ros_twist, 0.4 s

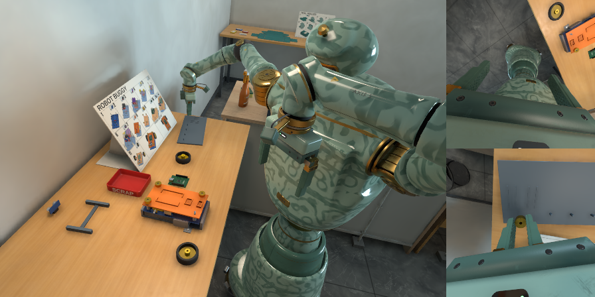R 123 -733 52, 0 -1 -100, 35 94 -1, 21. L 333 102 350, 0 0 -100, 0 -100 0, 110. Base. Camera 716 399 728, -49 -66 -57, -84 54 9

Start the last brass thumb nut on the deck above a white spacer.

right_twist: {linear: {x: 0.116, y: 0.237, z: 0.080}, angular: {x: 0.01, y: 0.00, z: 1.47}}
right_gripper: {position: 0.000}
left_twist: {linear: {x: 0.000, y: 0.000, z: 0.000}, angular: {x: 0.00, y: 0.00, z: 0.00}}
left_gripper: {position: 0.110}
cmd_vel: {linear: {x: 0.000, y: 0.000}, angular: {z: 0.000}}
